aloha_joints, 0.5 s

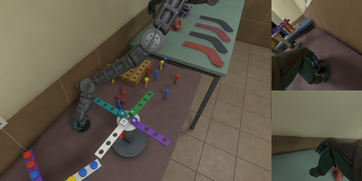R joints -30 12 -28 135 -41 -97 78, 282 -210 248, 0 0 -100, 57 -82 0, 60, tips 15 9 124, 21 84 125, 4 84 125, -12 85 122. L joints 15 28 6 37 -13 -43 77, 419 664 24, 0 0 -100, -17 -99 0, 45, tips 15 -17 124, 24 -77 125, 6 -77 125, -10 -40 66. Torso joints 572. Base. Camera 17 1034 797, 19 -65 -74, -95 -31 2
[0.257, 0.494, 0.111, 0.646, -0.222, -0.748, 1.348, 0.47, 0.015, -0.017, 0.124, 0.024, -0.077, 0.125, 0.006, -0.077, 0.125, -0.010, -0.040, 0.066, -0.517, 0.217, -0.481, 2.355, -0.708, -1.694, 1.353, 0.62, 0.015, 0.009, 0.124, 0.021, 0.084, 0.125, 0.004, 0.084, 0.125, -0.012, 0.085, 0.122, 0.572, 0.000, 0.000, 0.000]

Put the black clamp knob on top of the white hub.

[0.256, 0.494, 0.111, 0.647, -0.222, -0.749, 1.348, 0.14, 0.016, -0.032, 0.122, 0.023, -0.066, 0.125, 0.006, -0.068, 0.124, -0.010, -0.040, 0.064, -0.517, 0.217, -0.481, 2.355, -0.708, -1.694, 1.353, 0.62, 0.015, 0.009, 0.124, 0.021, 0.084, 0.125, 0.004, 0.085, 0.125, -0.013, 0.085, 0.122, 0.572, 0.000, 0.000, 0.000]
